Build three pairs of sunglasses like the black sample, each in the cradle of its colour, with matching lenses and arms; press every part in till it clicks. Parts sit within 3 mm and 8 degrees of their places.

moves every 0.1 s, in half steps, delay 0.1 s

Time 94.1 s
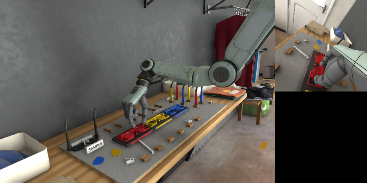C515 R498593461509599488422499438023t520527649i520585650m508553589r487548580e582537439

R500508500
R500516500
R500516500
R498512501
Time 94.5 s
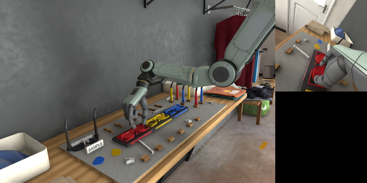C515 R498594461509599488422500438023t520527649i520585650m508553589r487548580e582536439

R498506501
hold
hold
R502500499t500503500i500497500
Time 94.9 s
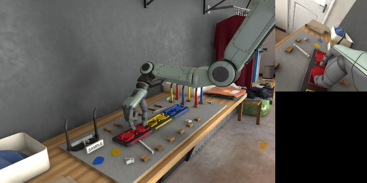C515 R498596461509599488422500438023t520527649i520585650m508553589r487548580e581536439

Rt500505500i500495500
Ri500495500
Rt500504500i501495500
Rt500504500i501495500
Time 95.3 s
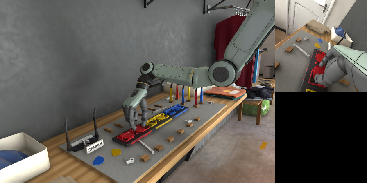C515 R498596461509599488422500438017t520531649i520581650m508553589r487548580e582536439

Rt500504500i501495500
Rt500504500i500495500
Rt500504500i500495500
Rt499504500i500495500
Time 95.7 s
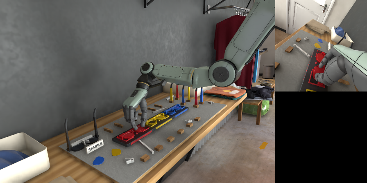C515 R498596461509599488422500438010t520535649i521575650m508553589r487548580e582536439

Rt499504500i500495500
Rt500504500i501496500
Rt500504500
Rt500504500
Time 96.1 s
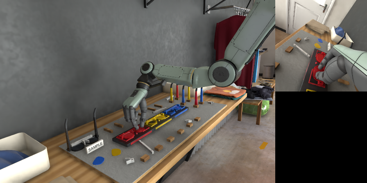C515 R498596461509599488422500438002t519540649i522569650m508553589r487548580e582536439

Rt500502499i500497499
Rt501505498i501493498m500500497r500500497
Rt500499500i500501500m500499500r500501500
Rt500502500i500499500r500500499
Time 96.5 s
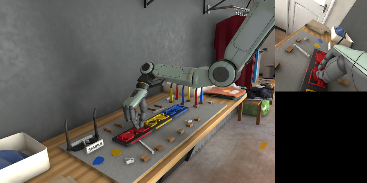C515 R498596461509599488422500438000t520545648i522565649m508553589r487548579e582536439

Rt500505499i500496499m500500497r500501497
Rm500500496
Rt500505499m500500496r500500497
Rt499498501i499505501m500500504r500499504
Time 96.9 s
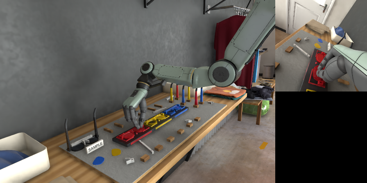C515 R498596461509599488422500438000t520547647i522563649m508552586r487549576e582536439

hold
R500500500501500502500t500498501
hold
hold
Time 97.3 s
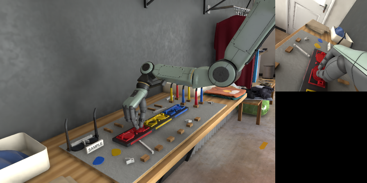C515 R498596461509599488422499438000t519545648i522568650m508552589r487548580e582537439

R500500500503500501500
R502502499
R502508499
R502514499
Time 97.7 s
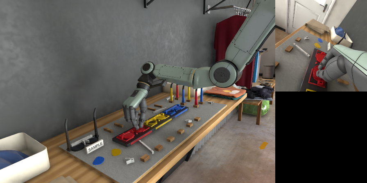C515 R498596461508599489422500438000t519545649i522568650m508552590r487548580e582537438

R504520499
R504526499i500499500
R505532496
R505534496
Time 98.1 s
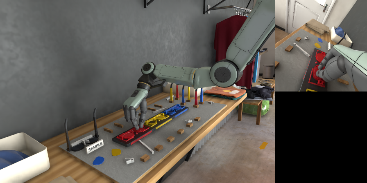C515 R498596461507599490422499438000t520545649i522568650m508552590r487548580e582537438

R506534498
hold
hold
R503518497t500495500i500503500
R501502497t500491500i499507500
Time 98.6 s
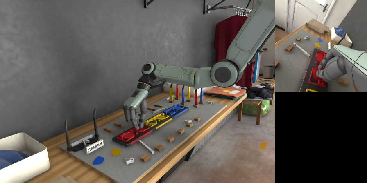C515 R498597461507599490422499438000t520545648i522568650m508552590r487548580e582537438

R500484500t500490500i499508500
R499466498500502500500t500493501i499505501
R496466491500510500500i500503500
R491482482500520500500t500497500i499504500
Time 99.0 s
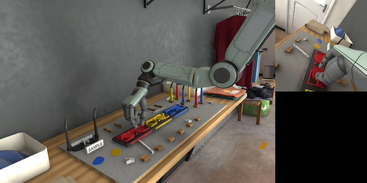C515 R498593461508599489421500439008t519536648i521575650m508552590r487548580e583537438

R482494471498536501500t500494500i499507500
R475500460498550501500t500493500i499508500
R473502455500558500500
R474502452500560500500
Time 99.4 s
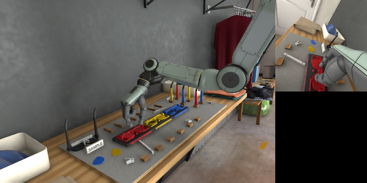C515 R494591455505599487408499461017t519531649i520581650m508552590r487548580e588541431

R474504452500558500500
R473504455500554500500
R475504458501552502500
R477504460501550502500
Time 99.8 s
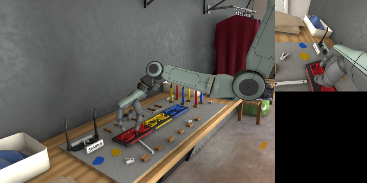C515 R488591445500599486400501504020t519529649i520584650m508552590r487548580e596545421

R479504459499548503500
R478502461499548503500
R478504461500548500500
R475504460500548500500
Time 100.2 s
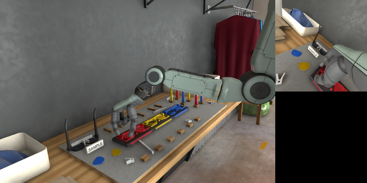C515 R483592436494599487408500540020t519529649i520584650m508552590r487548580e599546415

R477506460500548500500
R477508460500548500500
R480510467498540501500
R487514477498526501500
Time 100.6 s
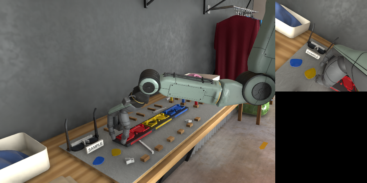C515 R477594427490599490429500571020t519529649i520584650m508552590r487548580e594545411

R493514488501514502500
hold
hold
hold
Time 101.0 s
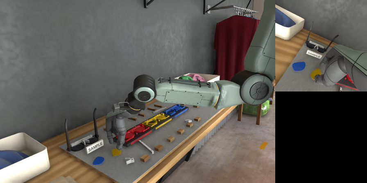C515 R475596424487599492439499579020t519529649i520584650m508552590r487548580e590544409

hold
R500516500499500498500
R500530500499498498500
R500530500
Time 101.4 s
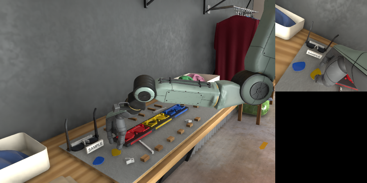C515 R475597424488599491439500579020t519529649i520584650m508552590r487548580e590544409

R501522502
R500512500
hold
Rt500505500i500496500
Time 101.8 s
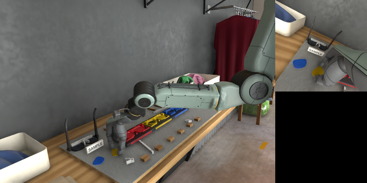C515 R475602424488599491438500579021t519529649i520584650m508552590r487548580e590544409

Rt500506500i500494500
Rt501507500
Rt501507500i501493500
Rt500506500i501493500
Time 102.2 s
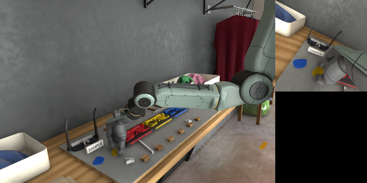C515 R475602424488599491438500579015t519532649i520580650m508552590r487548580e590544409

Rt500502499i500497499
R502506499t501506498i501494498m500500498r500500498
Rt501508498i501492498m500499496r500500496
R502500499i501492498
R502492499m500500496r500500496
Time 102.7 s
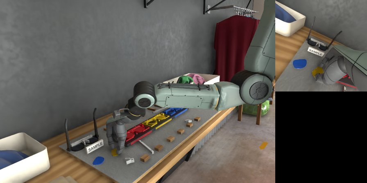C515 R475602424488599491438500579014t519533649i520578651m508552588r487548578e590544409

R500482500t500507498i501493498m500500496r500500497
R500470500t501505499i501495499m500500496r500500497
R500472500m500501497r500501498
Rt500505499m500501499
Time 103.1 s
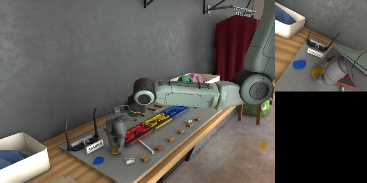C515 R475598424488599491438500579013t519533649i520578650m508552583r487548573e590544409

R500498500r500501500
hold
hold
R506490509500504500500
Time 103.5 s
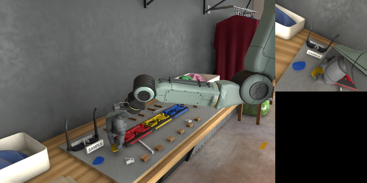C515 R475596424488599491438500579014t519533649i521578651m508553581r487550572e590544409

R515482520500510500500
R529484540500518500500
R543488558500526500500
R553490573500534500500
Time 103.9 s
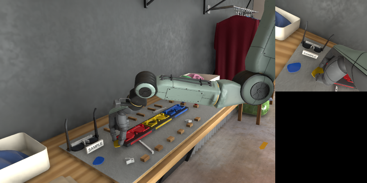C515 R479594429488599492444500583014t519533649i521578651m508553581r487550573e592545410

R558492580500538500500
R560494584501538497500t501506499
R558496584501540497500i501494498
R560496584502540499500t501507498i501493498m500500499r500500499
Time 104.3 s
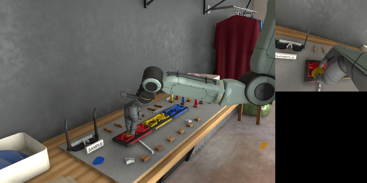C515 R491592446486599495469500595014t519533649i521578651m508553581r487550573e598546412

R560494584502538499500t501508498m500500498r500501498
R560494584502538499500m500500497
R559496582501540497500r500501498
R555498577501538497500
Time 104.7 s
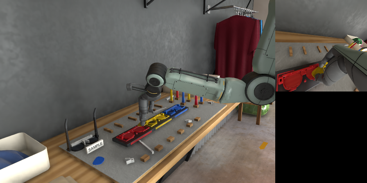C515 R504590465485599500498500600014t519533649i521578650m509553579r487551571e600546414

R547504567502532499500
R532510547502522499500
R518514527502512499500t500507499
R507510512502506499500t500506499i500494499
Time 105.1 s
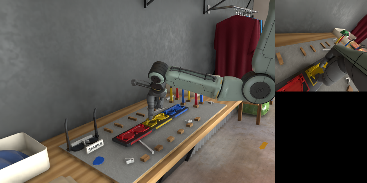C515 R514591479486599503521500598014t519533649i521578650m509553578r486551570e600546417

Rt500505499i500495499m500500502r500499501
Rr500499502
Rm500500503
Rr500500502
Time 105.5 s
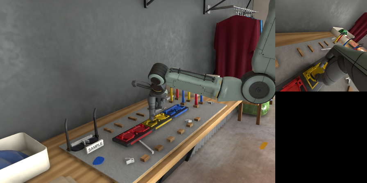C515 R515593481486599504524499597014t519533649i520578650m509553579r487550570e600546417

R498508501500502500500
R496516500
R496516500500502500500
R498510501
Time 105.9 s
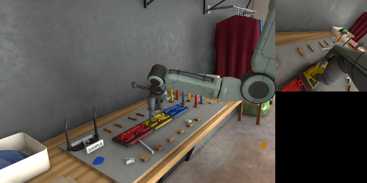C515 R515594481486599504525499597014t519533649i520578650m509553581r487550572e599546417

hold
R502502499
Rt501503499i501497499m499500502r500499502
R500500500t500501499i500500499m499500506r500499505
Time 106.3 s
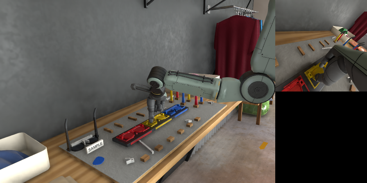C515 R514596481486599504525499597014t519533649i520578650m509553581r487550573e599546417

Rt500499500i499503500m500500506r500499506
Rt500498500i499503500m500500506r500499505
Rm500500503
Rt500502500i500497500
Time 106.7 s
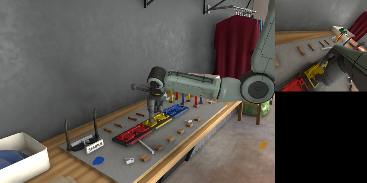C515 R514596481486599504525499597016t519532649i520581650m508552588r487549579e599546417

Rt500506500i501494500
hold
Rt500505500i501494500
Rt500504500i500495500
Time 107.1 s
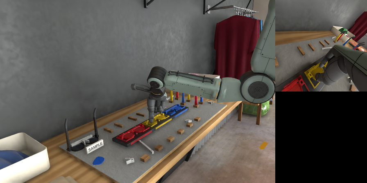C515 R514596481486599504525499597010t519536649i521577650m508552589r487548580e599546417

Rt500504500i500494500
Rt500504500i501494500
Rt500505500
Rt500501500
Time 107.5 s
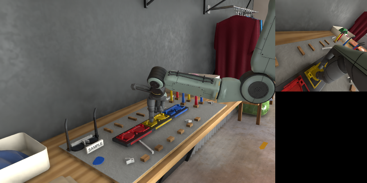C515 R514596481486599504525499597001t519541649i521570651m508552589r487548580e599546417

Rt500505498i500494498m500500499r500500498
Rt500501500i499500500m500500501r500501500
Rt500502500i500498500m500500501
Rt501504499i501496499m500500498r500500498
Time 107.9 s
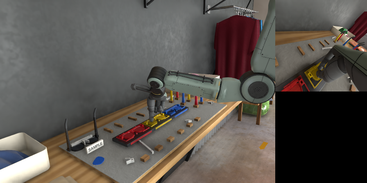C515 R514596481486599504525499597000t520545648i522565650m508552589r487548579e599546417

Rt500501500i500501500m500500499r500499500
R500498500499500498500t500499501m500500501
Rm500500501r500500502
R500500500
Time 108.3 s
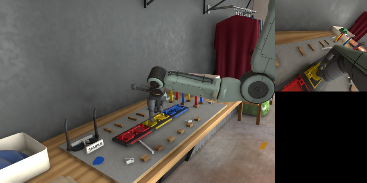C515 R515596481487599504525499597000t520546648i522566650m508552589r487548579e599546417

R500502500499500498500
R500502500
R500506500
R502512499
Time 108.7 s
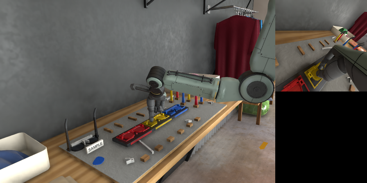C515 R514596481487599504525499597000t520545649i522567650m508552589r487548580e598546418

R504514499
R504520499
R506526498
R506530498
